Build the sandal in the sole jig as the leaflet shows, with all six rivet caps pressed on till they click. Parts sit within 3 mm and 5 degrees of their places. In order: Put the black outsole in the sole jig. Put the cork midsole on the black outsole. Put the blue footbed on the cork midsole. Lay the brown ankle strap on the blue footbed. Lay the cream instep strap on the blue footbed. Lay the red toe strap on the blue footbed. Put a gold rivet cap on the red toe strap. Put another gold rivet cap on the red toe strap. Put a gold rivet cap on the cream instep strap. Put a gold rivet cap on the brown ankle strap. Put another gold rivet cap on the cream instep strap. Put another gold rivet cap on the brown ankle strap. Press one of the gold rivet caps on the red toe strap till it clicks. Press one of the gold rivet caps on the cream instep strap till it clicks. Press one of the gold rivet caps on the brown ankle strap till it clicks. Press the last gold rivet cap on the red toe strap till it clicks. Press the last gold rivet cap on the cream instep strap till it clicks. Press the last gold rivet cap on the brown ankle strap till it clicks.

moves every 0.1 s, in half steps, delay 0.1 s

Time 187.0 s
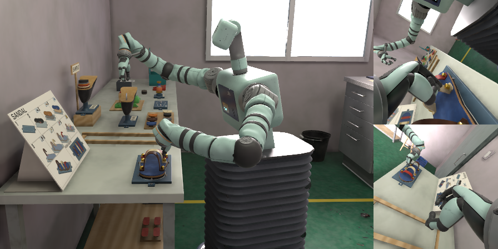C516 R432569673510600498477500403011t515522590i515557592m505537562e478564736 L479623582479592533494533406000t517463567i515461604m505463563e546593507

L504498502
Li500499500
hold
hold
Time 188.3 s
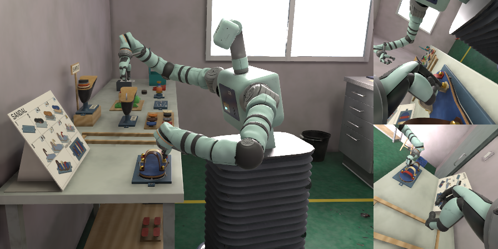C516 R432569673510600498477500403011t515522590i515557592m505537562e478564736 L480626582478592534494533406000t517463567i514457605m505463563e546596507

hold
Li501505498
Li501504499
hold
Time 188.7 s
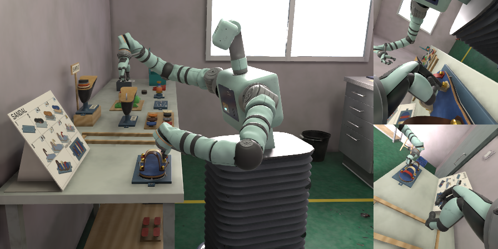C516 R432569673510600498477500403011t515522590i515557592m505537562e478564736 L479626582478592534494533406000t517463567i514459605m505463563e546596507

hold
L502498498i500502499
L502496498
L502492500
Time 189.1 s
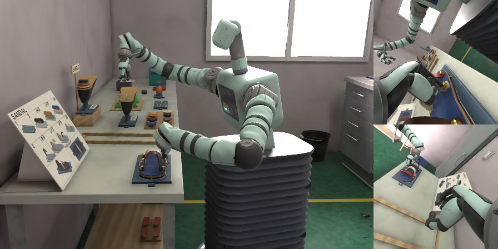C516 R432569673510599498477500403011t515522590i515557592m505537562e478564736 L479626582478592534494533406000t517463567i515462604m505463563e546595507

L508480498498500498500
L516470488
L527476461
L529490435
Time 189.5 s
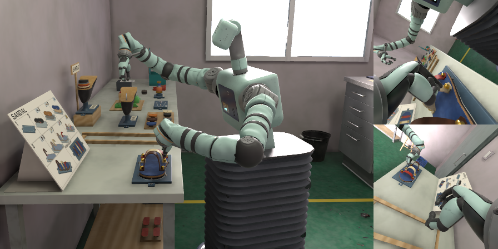C516 R432569673510600498477500403011t515522590i515557592m505537562e478564736 L481622579479592533494532406000t517463567i515463604m505463563e550591505

L504496426
L481498430
L475506453
L481512476
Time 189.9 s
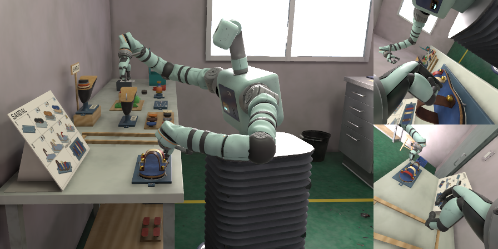C516 R432569673510600498477500403011t515522590i515557592m505537562e478564736 L480622564479592533494533406000t517463567i515463604m505463563e553589503

L492506492
hold
hold
hold
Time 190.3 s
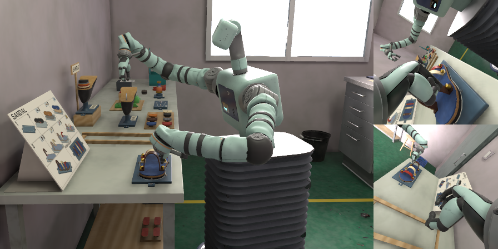C516 R432569673510600498477500403011t515522590i515557592m505537562e478564736 L479623563479592533494532406000t517463567i515463604m505463563e553590504

hold
L502506502
L502514504
L502520504
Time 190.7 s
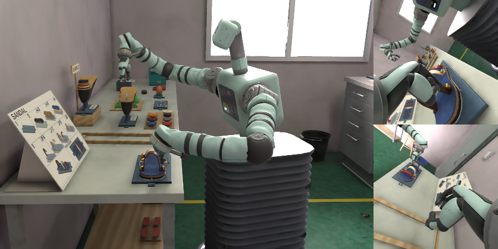C516 R432569673510600498477500403011t515522590i515557592m505537562e478564736 L479624563479592533494532406000t517463567i515463604m505463563e553591504

L502522500
L502524498i500498501
L502530498
L502532498i500498501
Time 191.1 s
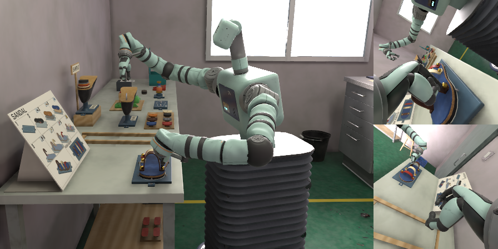C516 R432569673510600498477500403011t515522590i515557592m505537562e478564736 L479626563478592533494533406000t517463567i515461604m505463563e553592505

Li500497501
hold
hold
R498500498 L498500498500500500500
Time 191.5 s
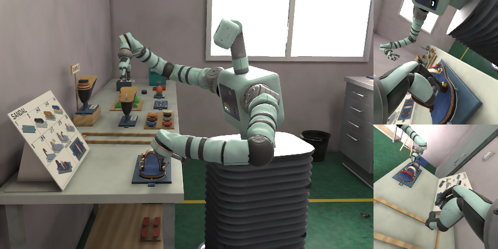C516 R432569673510600498477500403011t515522590i515557592m505537562e477564736 L479626562478592534494533406000t517463567i514460605m505463563e553593505

hold
Li500498501
Li499498501
Li499499500
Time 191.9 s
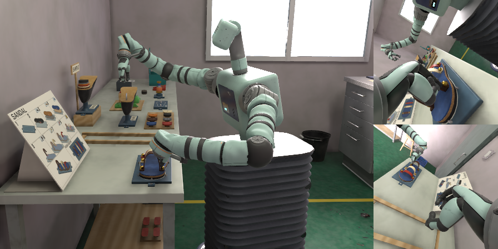C516 R431570673510600498477500403011t515522590i515557592m505537562e478564736 L478626562478591534494534406000t517463567i515459605m505463563e553592504

L504498504
L508480508498500498500
L512456512498500494500i499497501
L518430514498500490500i500498501
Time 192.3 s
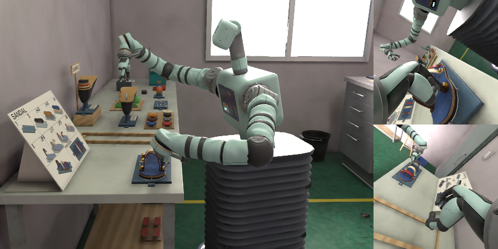C516 R431570673510599498477501403011t515522590i515557592m505537562e478564736 L479623563480592533494533406000t517463567i515461604m505463563e553589504

R504496502 L518418522498500484500i500499500
L493440546500502480500i500501500
L462470573502502482500
L446488585502500484500
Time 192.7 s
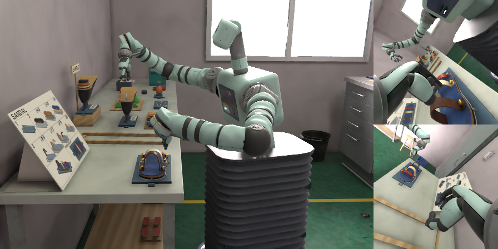C516 R432569673510600498477500403011t515522590i515557592m505537562e478564736 L479610571491594532498532405000t517463567i514459605m505463563e542584505

L442496587502498484500
L440502587500498486500e403508556
L442510581500500486500
L445538555502500484500
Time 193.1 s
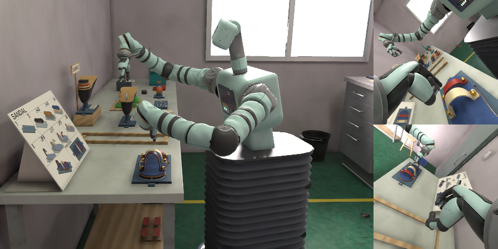C516 R432569673510600498477501403011t515522590i515557592m505537562e478564736 L466610590503595532502532405000t517463567i514460605m505463563e522586517

L453564527502498484500
L470562509502498490500
L486546500502498496500
L496524498500498498500
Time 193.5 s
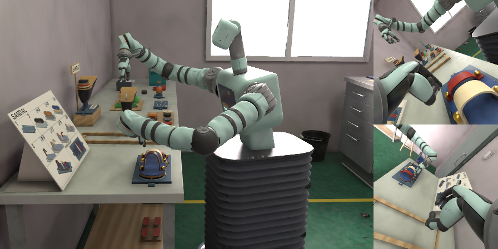C516 R431570673510600498477500403011t515522590i515557592m505537562e478564736 L457623596514593533506533406000t517463567i514460605m505463563e515593526

hold
hold
hold
L502498498
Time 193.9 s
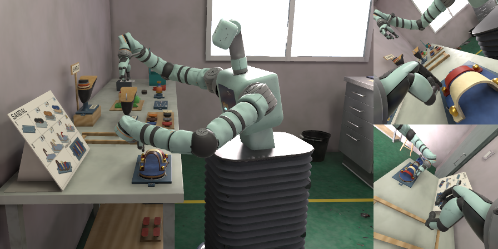C516 R432569673510600498477500403011t515522590i515557592m505537562e478564736 L457624596514593533506532406000t517463567i514460605m505463563e515593526

hold
hold
hold
L502502498
L500508496502502502500
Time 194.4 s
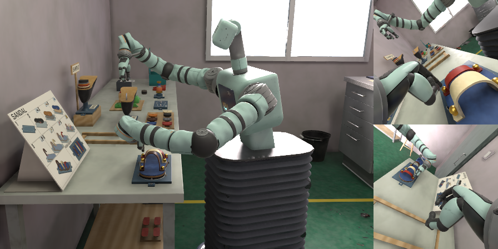C516 R432569673510600498477500403011t515522590i515557592m505537562e478564736 L457624595514593533507532406000t517463567i514460605m505463563e515593526

L502516496
L502522498500500500500
L502524498
L504530496
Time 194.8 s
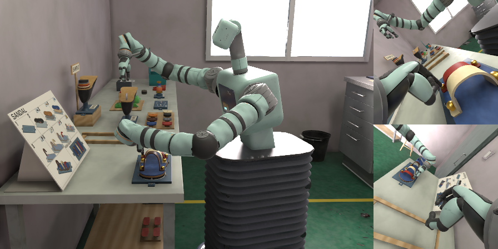C516 R432569673510600498477500403011t515522590i515557592m505537562e478564736 L457627595513593535506534406000t517463567i514458605m505463563e515595527

L504532498
L504532498i500502499
Li501503499
L504532500
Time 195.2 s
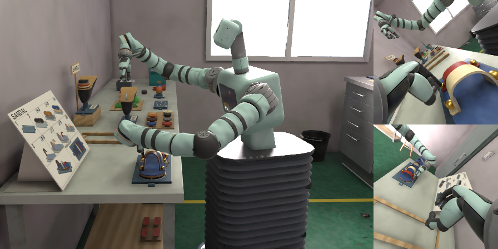C516 R432570673510600498477500403011t515522590i515557592m505537562e478564736 L457627594513593536506535407000t517463567i514457605m505463563e515595527

Li501505498
Li500503499
L504534500i500504499
Li501506498
Li501505498
Li501504499
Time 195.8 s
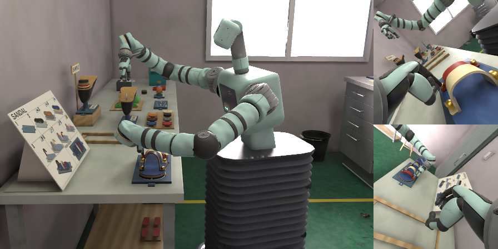C516 R432569673510600498477500403011t515522590i515557592m505537562e478564736 L457627594513593536506535407000t517463567i514458605m505463563e515596527

Li500503499
L504530498i500503499
L504514500
L502494498
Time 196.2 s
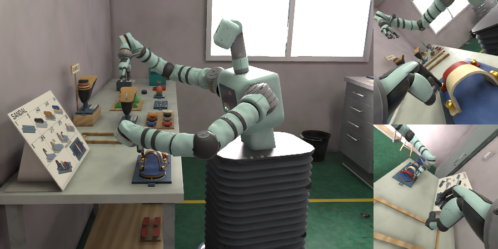C516 R432569673510600498477500403011t515522590i515557592m505537562e478564736 L457627595513593535506535406000t517463567i514459605m505463563e515595527

L488478490
L479468476i500502499
L497474456i500499500
L517488440
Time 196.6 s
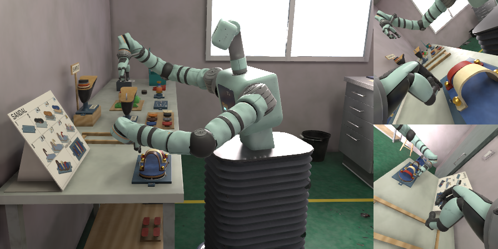C516 R431569673510600498477500403011t515522590i515557592m505537562e478564736 L454622589514593534506533406000t517463567i515463604m505463563e514592525

L525502451i499496501e523492473
L525512475e520498482
L516510492e510504494
Li500499501e500504502
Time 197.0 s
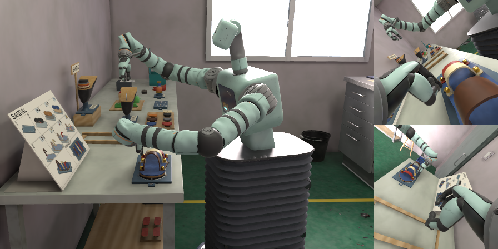C516 R432569673510600498477500403011t515522590i515557592m505537562e478564736 L458624582513593534506533406000t517463567i515462604m505463563e519591521

hold
hold
Li500499500
hold
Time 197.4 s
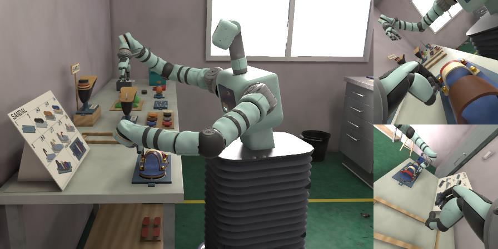C516 R432569673510600498477500403011t515522590i515557592m505537562e478564736 L458624582514593534506533406000t517463567i515461604m505463563e519591521

hold
L502504498i500501500
L502510496498498500500
L502516496i500501500
L502520498500500500500i500499500
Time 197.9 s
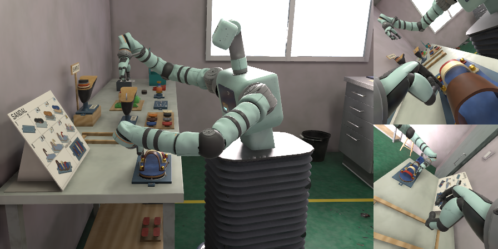C516 R432569673510600498477500403011t515522590i515557592m505537562e478564736 L458626582513593533507532406000t517463567i515461604m505463563e520592521

L504524498
L504532498
L504532498
hold
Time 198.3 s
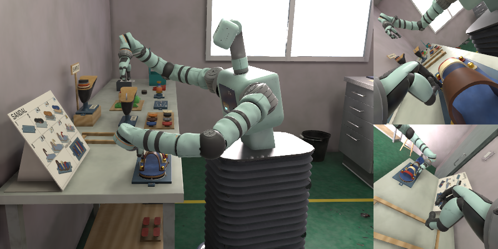C516 R432569673510600498477500403011t515522590i515557592m505537562e478564736 L458627582513593534506534406000t517463567i515461604m505463563e520593521

Li499498501
hold
hold
L502534500i499498501
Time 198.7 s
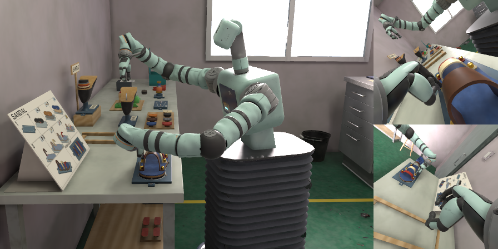C516 R432569673510600498477500403011t515522590i515557592m505537562e478564736 L458627581513593534506534406000t517463567i514460604m505463563e520593521

L502536500i499498501
hold
R496500498 L498500498500500500500
Li499497501
